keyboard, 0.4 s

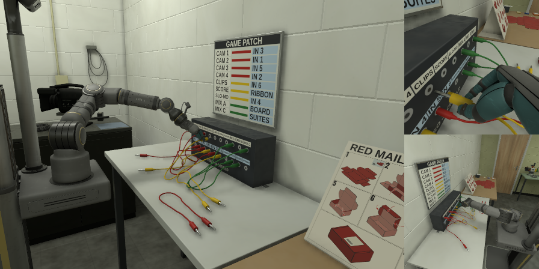R 4 311 1194, 51 76 40, 50 11 -86, 3, tips 14 28 105, 13 50 105, 5 38 53. Base. Camera 459, 0 24 97, 100 -1 0

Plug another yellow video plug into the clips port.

> s1 x3
